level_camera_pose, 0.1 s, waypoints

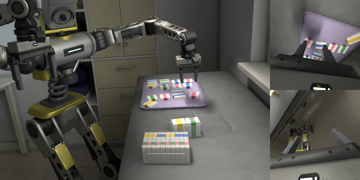R -312 210 770, 0 100 0, -57 0 -82, 110. L 226 399 1234, 4 99 15, -100 3 4, 55. Base. Camera 518, -3 33 94, 100 8 0
R422552442500600500443500418110 L557600559504599515400503504055 B500500500

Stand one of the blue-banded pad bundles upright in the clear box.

R422552443 L559603577505592538400502507055
